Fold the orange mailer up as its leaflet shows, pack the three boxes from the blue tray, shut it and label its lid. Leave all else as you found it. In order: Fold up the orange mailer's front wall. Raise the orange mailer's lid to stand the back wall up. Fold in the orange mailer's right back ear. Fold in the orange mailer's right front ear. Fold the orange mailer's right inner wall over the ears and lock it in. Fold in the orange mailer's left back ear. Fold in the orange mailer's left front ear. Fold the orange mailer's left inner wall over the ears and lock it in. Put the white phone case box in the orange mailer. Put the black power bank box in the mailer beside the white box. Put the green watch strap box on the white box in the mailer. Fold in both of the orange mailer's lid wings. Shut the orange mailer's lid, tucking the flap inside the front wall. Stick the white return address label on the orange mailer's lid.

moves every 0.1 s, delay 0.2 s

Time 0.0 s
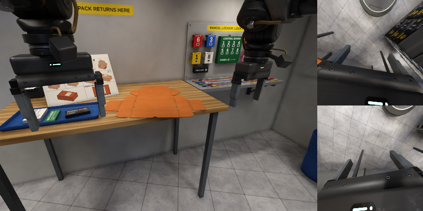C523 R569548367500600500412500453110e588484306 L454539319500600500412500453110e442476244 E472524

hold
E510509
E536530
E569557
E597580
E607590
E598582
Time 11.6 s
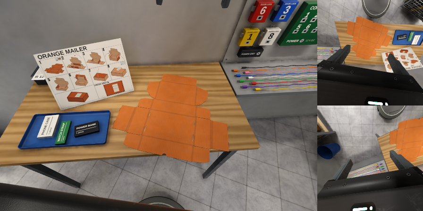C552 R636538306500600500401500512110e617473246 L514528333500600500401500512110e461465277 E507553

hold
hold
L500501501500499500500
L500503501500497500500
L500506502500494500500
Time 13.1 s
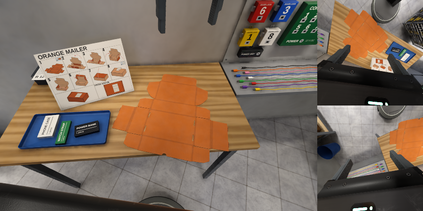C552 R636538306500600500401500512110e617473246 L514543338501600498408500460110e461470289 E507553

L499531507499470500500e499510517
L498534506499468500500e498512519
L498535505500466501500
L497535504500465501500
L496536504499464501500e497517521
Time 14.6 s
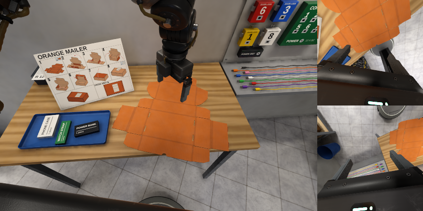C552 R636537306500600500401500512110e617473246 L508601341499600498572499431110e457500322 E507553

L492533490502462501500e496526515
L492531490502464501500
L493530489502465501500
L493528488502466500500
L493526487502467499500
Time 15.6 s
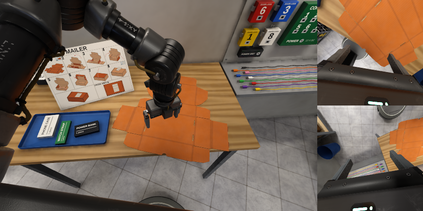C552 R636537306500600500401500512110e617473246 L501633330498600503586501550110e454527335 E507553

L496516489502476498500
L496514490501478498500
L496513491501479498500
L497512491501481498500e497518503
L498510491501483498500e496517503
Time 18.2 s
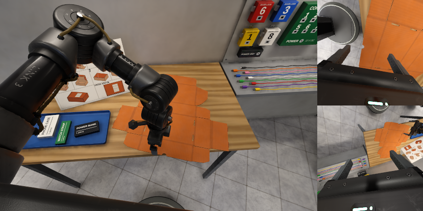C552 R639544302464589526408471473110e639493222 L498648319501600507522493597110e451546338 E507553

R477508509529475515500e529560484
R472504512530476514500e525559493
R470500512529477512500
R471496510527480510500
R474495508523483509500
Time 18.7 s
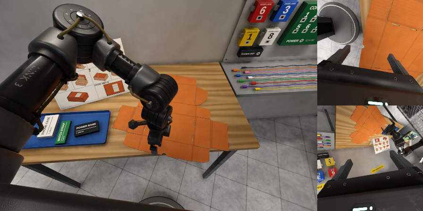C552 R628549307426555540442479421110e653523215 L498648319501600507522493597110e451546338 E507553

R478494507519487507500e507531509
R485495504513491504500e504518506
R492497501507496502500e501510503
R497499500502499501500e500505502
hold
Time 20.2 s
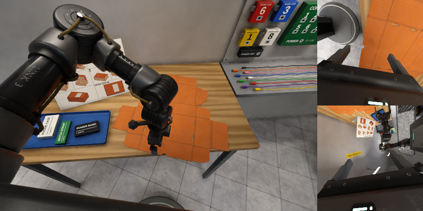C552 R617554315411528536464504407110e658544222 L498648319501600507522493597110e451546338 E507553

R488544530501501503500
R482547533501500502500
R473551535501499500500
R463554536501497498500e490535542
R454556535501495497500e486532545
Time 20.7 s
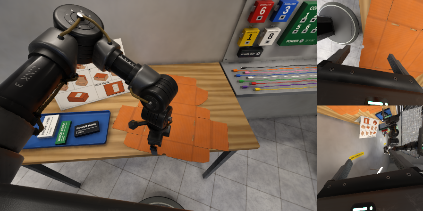C552 R608577331410523536464506407110e657564239 L498648319501600507522493597110e451546338 E507553

R444557534501493495500e481531551
R435556531501491492500e476527555
R428555527502488489500e470521558
R424553521503486487500e465516560
R423551514505484484500e461510559
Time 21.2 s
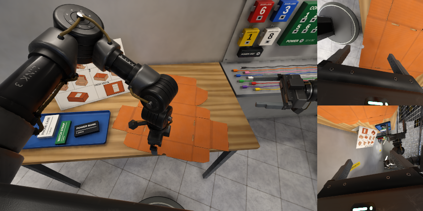C552 R577608349408532523480512403110e645579268 L498648319501600507522493597110e451546338 E507553

R424548508507482482500e457504558
R428544503509480480500e452499558
R433542500511478478500e448492555
R443538498512477477500e447486548
R453534497514476476500e445482544
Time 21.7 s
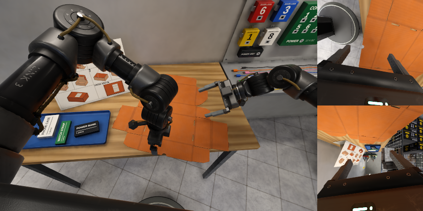C552 R538633353420560498521525406110e621580298 L498648319501600507522493597110e451546338 E507553

R463530498515476475500e444480538
R473525501516477475500e446477532
R481519504516477476500e447475527
R488514508515478477500e450474520
R493509511515479479500
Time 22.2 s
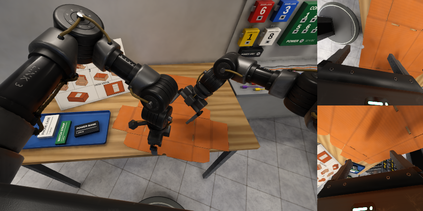C552 R520648353457590491570527434110e592570318 L498648319501600507522493597110e451546338 E507553

R497504513514481480500
R500500514513483482500
R501497514512486484500
R501496513510488487500
R501496512508491489500e476485502
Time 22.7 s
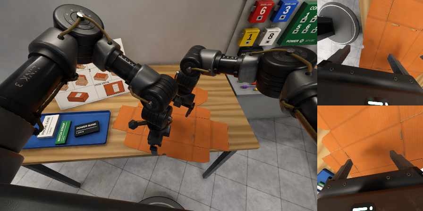C552 R518650360492599506594510468110e570559323 L498648319501600507522493597110e451546338 E507553

R501496509506494492500e483489501
R500496505504496495500
hold
R501500500
hold
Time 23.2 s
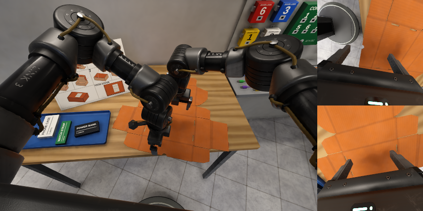C552 R519649364503599516598500479110e563555324 L498648319501600507522493597110e451546338 E507553

hold
hold
B500500504
B500500511
B500500515
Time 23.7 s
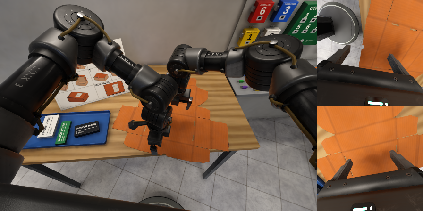C552 R519649364503599516598500478110e563555324 L498648319501600507522493597110e451546338 E507553

hold
hold
R501500500
hold
hold
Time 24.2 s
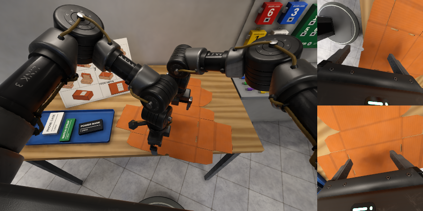C552 R519649364503599515598500478110e563555324 L498648319501600507522493597110e452546338 E507553

hold
hold
hold
hold
hold
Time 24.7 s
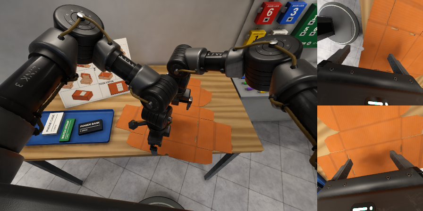C552 R519649364503599515598500478110e563555324 L498648319501600507522493597110e452546338 E507553

R506518500497501501496 L502504498502500500494
R512535501493502502494 L503509497504501499488
R513541501493501502500 L504512497504501498500
R511538501495501501500 L504512498504500499487
R506533500497501501500 L504511497505500499500
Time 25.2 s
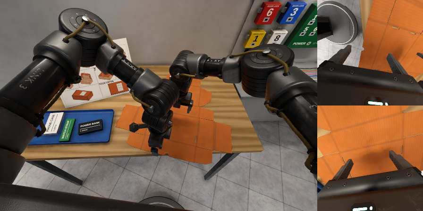C552 R523660364502600508597500477104e562563323 L499651318503599511522489597098e454549338 E507553

R502526499 L504511496505501499494
R500518499500500500500 L503511496505501499500
R500511500 L503511497505501499494
R500508501 L504511497505501499500
R500510500 L504512498504500499500
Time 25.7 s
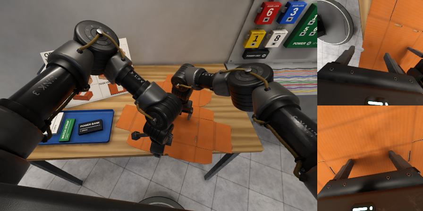C552 R524673364501600505597500476104e558573321 L501657316504598520523480595080e460555336 E507553

R500511496 L502515499502500499500
R500510492 L501517502
R500511488 L500518504
R500511486 L500516503
R500511486 L501510500
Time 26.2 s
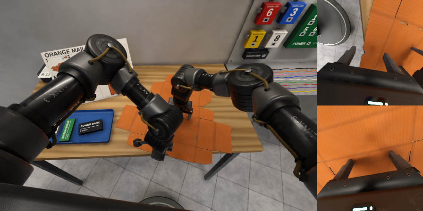C552 R524673364502600507597500476104e560572321 L502665316506597523523476594080e462563335 E507553

L501503500
hold
hold
hold
hold
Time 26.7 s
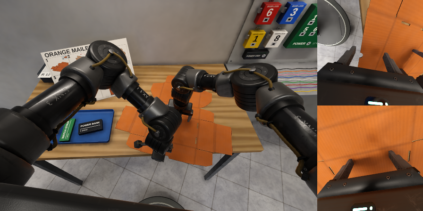C552 R524673362502600507597500476104e561572322 L502668316506597523523476594080e461565335 E507553

hold
hold
L501500501
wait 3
R500510496 L502510505
R501510497 L503519509500501500500
R501510498 L503516511e491517499
L503504512e491510500
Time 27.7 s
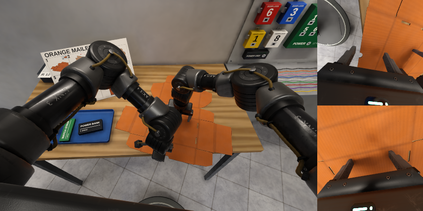C552 R524673362502600506597500476104e561572322 L503670318506597523523476594080e461568335 E507553

L503494509502500500500
L502488506503500499500
L502483507504500499500
L502481509505500499500
L503479512507500498500
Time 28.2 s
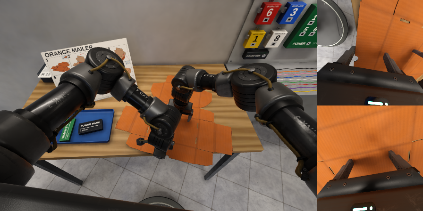C552 R524672362502600506597500476104e561572322 L504670321506597525524474594082e459568336 E507553

L503477516508500497500
L499476522506500496500
L493480526504500495500
R500510497 L487485530500501491500
L482490533497502489500e429493509
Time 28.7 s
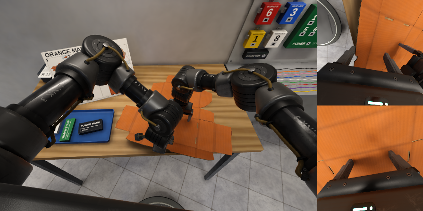C552 R524672363502600506597500476103e560572322 L503658327511593534523464591082e455560338 E507553

L480496537494502489500e424497504
L484501537492502491500e435502499
L492507537491502494500e459504497
L500513537491502497500
L504519533493501500500
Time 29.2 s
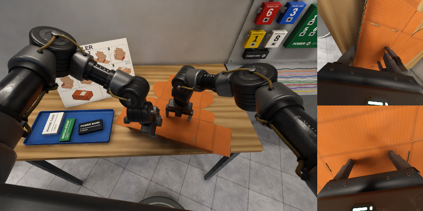C552 R525672362502600506597500476103e561572322 L496655343527593524520470593082e424559339 E507553

L505522527495501501500
L504521518497501501500
L502519512
L500518507500500501500
L500519507
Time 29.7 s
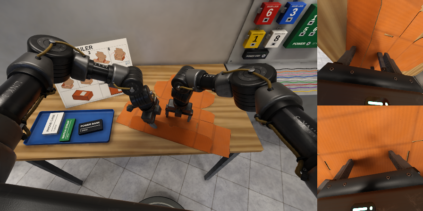C552 R524673362502600506597500476103e561573322 L497663355528595512522482596081e426564339 E507553

L500519506
hold
hold
hold
L499515504
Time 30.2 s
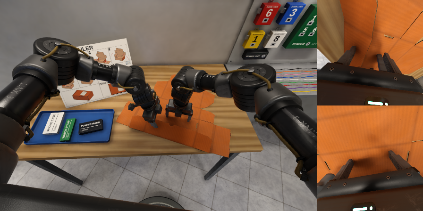C552 R524673363502600507597500476103e561573323 L498665356527596509522484596080e428565340 E507553

hold
hold
hold
hold
hold
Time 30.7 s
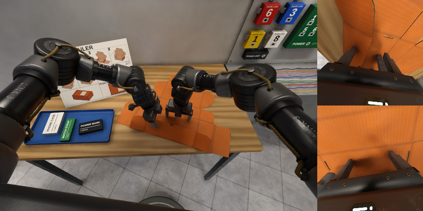C552 R524673363502600506597500476103e561573323 L498665357527596510522484596080e428565340 E507553

hold
hold
hold
hold
R501512499499505501500 L498501501502504500500
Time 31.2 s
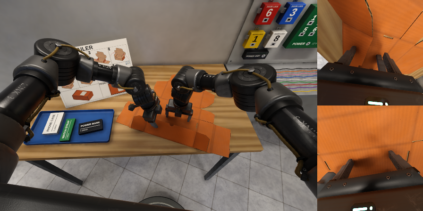C552 R524673363502600506597500476103e561573322 L498666357527596510522483596080e428566339 E507553

R502513499499509501500 L498491502502507500500
R502514499499508501500 L497487507502506500500
R501514498 L498488512502504499500e498486502
L500500514e502495501
L502512514
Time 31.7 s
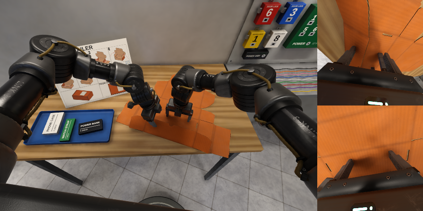C552 R525673363502600506595500470103e561573322 L497661357528595510529482594081e426561340 E507553

L502516512
L501517510
L501519510
L501521509
hold
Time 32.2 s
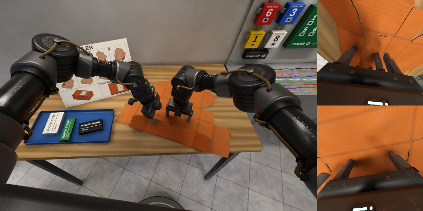C552 R525673364502600507595500470103e560573323 L497664361529595508530483594082e429563340 E507553

L500516507503500500500
hold
hold
hold
hold
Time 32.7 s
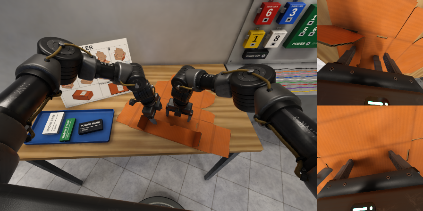C552 R525672363502600506595500470103e560573323 L498666362528596508530484594081e430565340 E507553

hold
R501513497499499501500 L501510501502497500500
R502513497499496500500 L502510496501495500500
R503512497499492500500 L504510492501494499500
R503512497500490500500 L506509487500493499500
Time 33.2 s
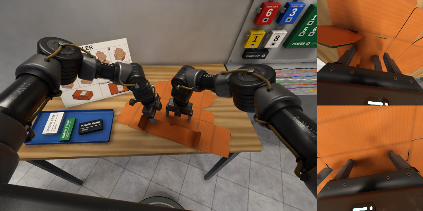C552 R525672363502600507596500471103e561573323 L497666362527596509527484595079e430565340 E507553

R504512497500489500500 L507509486500492499500
R505512496500490500500 L506507488501492499500
L502497491502496499500
R504512499499497501500 L497487494504501499500
R504511499499499500500 L495480491504503499500
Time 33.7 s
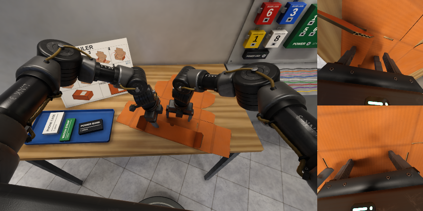C552 R525672362501600507598500483103e563572322 L499666356526596512516483597080e429566339 E507553

R504511499499500500500 L495477486503501499500e488482501
R504511499499501500500 L496476482502500499500e491479501
R504511499499502500500 L495475480502500500500e490480501
R504511500500503500500 L493473479503500500500e490481500
R504511500500504500500 L492473482505500500500e491481501
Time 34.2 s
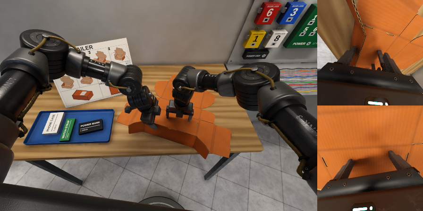C552 R525673361501600505598500483103e562572322 L495653347528594518518477596080e422557339 E507553

R504511500502504500500 L494484500506505503500e499485501
R504511499505503499500 L498499520507511506500e507491501
R504511499506503499500 L501507531508514508500e511497502
R504511499506503499500 L501508532508515509497e512499502
R504511499505503499500 L500507531508515509500e512498500
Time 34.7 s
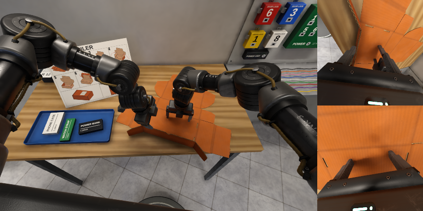C552 R525672361502599512598500482103e565571322 L492646349525593526532467589080e423550340 E507553

R504511499505503499500 L500507531508514508500e512498501
R504511499506503499500 L500508531508514508500
R504511499506503499500 L501507531509514509500
R504511499505503499500 L501507531509514509500
R504511499505503499500 L501507531508514508497
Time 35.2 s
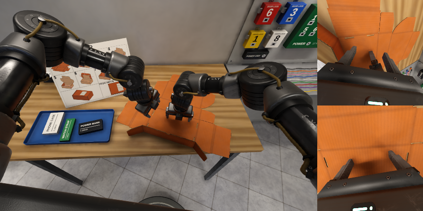C552 R525672362504597522598500481103e567572322 L492650363518592533557462573077e429550340 E507553

R504511499505502499500 L500507531508514508497
R504511499505502499500 L500507531508514508500
R504511499505502499500 L501506531508514508500e505510500
R504511499505502499500e499505499 L501507531509515508500e502515499
R504511499505502499500 L501507530509514508500e506513499
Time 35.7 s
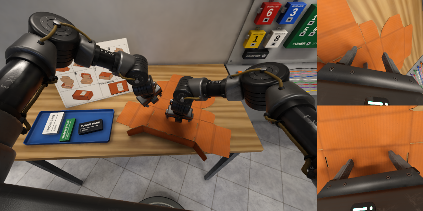C552 R525672361506594533598500481103e568572322 L492652379514589543579464549074e435552340 E507553

R504511499505502499500 L501507531509514508500e507512499
R504511499505502499500 L502506531508514508500e504513499
R504511499504502499500 L501507531508514508497e504515499
R504510499504502499500 L501507531509514508500e503516498
R504510499505502499500 L502506531509515508500e504516498
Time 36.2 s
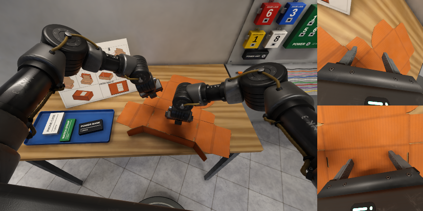C552 R525672361508590544598500481103e567572322 L492656395514584553593471521074e437560340 E507553

R504510499505502499500 L502506530508515508500e505516498
R504510499504502499500 L502507530508514509500e507518497
R504510499504502499500 L502508531509514508500e507520496
R504510499504502499500 L502512528508513507500e510522495
R504509499504502499500 L501520520506510505500e512526494
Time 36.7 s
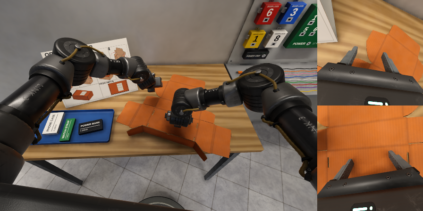C552 R525671361510584553598500481103e566574322 L493658411517577561599485492071e440569338 E507553

R504509499504502500500 L502526510503505503500e511530491
R504509499502502500500 L502520503
L501509501
hold
hold
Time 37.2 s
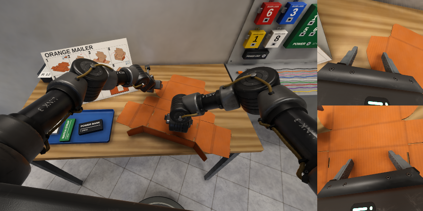C552 R525671361512579560598500480103e565575321 L493667417519574564597493479071e445579335 E507553

hold
hold
L501503502
L501504502
L501503501
hold
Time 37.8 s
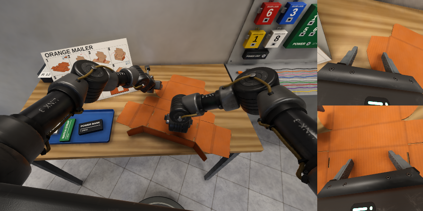C552 R525671361512579560598500480103e565575321 L493668418519574564598493479071e446580335 E507553

hold
L501504502501504505500
R504509499 L502506503502508509500
R504508499 L503507503502509509500
L502508504502507508500e508509495
R504507499 L501509502501504505500
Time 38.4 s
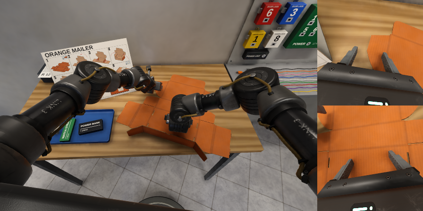C552 R525671361512579560598500480103e565575321 L493670418518574564595503470071e449581334 E507553

L499509500
R504506498498498500500 L494508496500497501500
R505506497498496500500 L488507491500493501500
R505507498499494501500 L484507488499492501500
R504506498499493500500e517501499 L482507486499492502497
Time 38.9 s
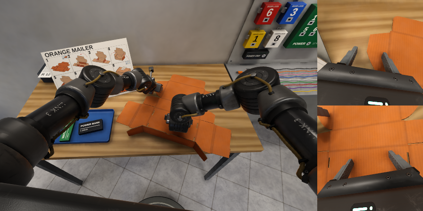C552 R525671361511579560598500483104e566574322 L493671418516573566595506470072e447582334 E507553

R504506499499493500500e519503498 L482507486498492502500
R504507500499494501500e517503498 L484506488498493502500
R504507500499499501500e508505498 L492499495
R503508501498505500500e499509498 L501491503498500500500
R502509501498508500500e494512497 L514490513497502494500
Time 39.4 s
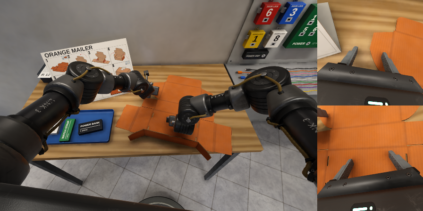C552 R526671360504579561600500493103e572575321 L486671412508573568599505484070e439580335 E507553

R502510501499509500500e491512497 L520497517497501489500
L515501512498500491500
R502510501 L505502505499500497500
hold
hold
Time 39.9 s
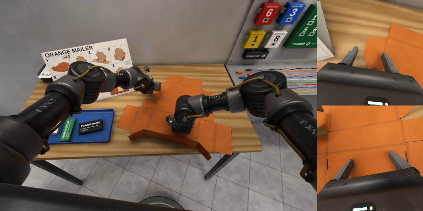C552 R526671360510579561599500485103e570577321 L492668416517574565598493482069e443581335 E507553

R502510501 L510507507499504500500
R502511501498501501500 L518512511499508500500
R502512501 L516512508500506500500
R502512501498500500500 L507509504
R502512501499499500500 L505505501
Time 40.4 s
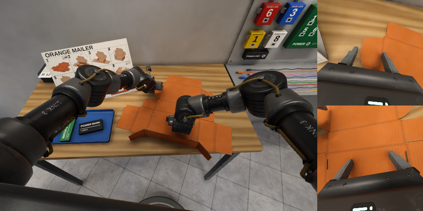C552 R526671360509579561599500485103e570577321 L496670419521574563597493475069e451585332 E507553

R502512501498497501500 L508505498
R502512501498496501500 L510505497
L510504497
L508502498
L505500500499501500500
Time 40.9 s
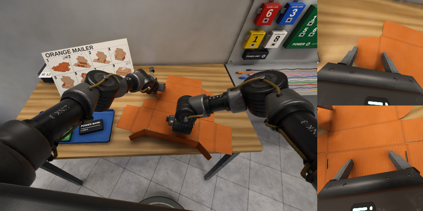C552 R527671360509579561599500485103e571577321 L499671418521574564597494475070e454586332 E507553

L502497502500500502500
L501495502500500503500
L503494502500500503500
L503493503500500503500
L505494501500500503500
